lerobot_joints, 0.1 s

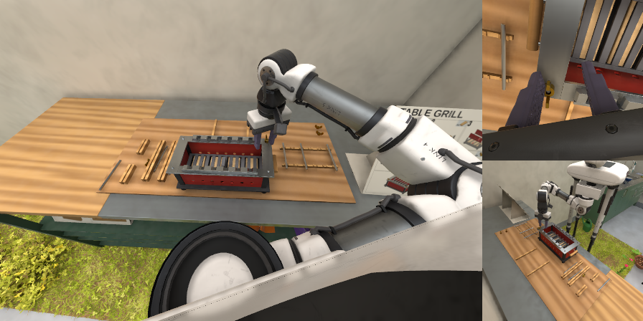R joints 95 103 -72 123 -70 97 25, 567 -193 158, 1 0 -100, -11 99 0, 41. Torso joints 613. Base. Head -16 53. Camera 241 -21 536, 58 -17 -80, -28 -96 0
{"j1.pos": 94.9, "j2.pos": 102.6, "j3.pos": -72.3, "j4.pos": 123.2, "j5.pos": -70.0, "j6.pos": 96.8, "j7.pos": 25.4, "grip.pos": 37, "t1.pos": 612.9, "forward.pos": 0.0, "left.pos": 0.0, "turn_left.pos": 0.0, "pan.pos": -16.1, "tilt.pos": 52.8}

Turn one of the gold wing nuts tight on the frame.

{"j1.pos": 92.3, "j2.pos": 102.5, "j3.pos": -72.0, "j4.pos": 123.7, "j5.pos": -69.5, "j6.pos": 97.2, "j7.pos": 22.1, "grip.pos": 36, "t1.pos": 612.9, "forward.pos": 0.0, "left.pos": 0.1, "turn_left.pos": 0.0, "pan.pos": -15.9, "tilt.pos": 52.7}
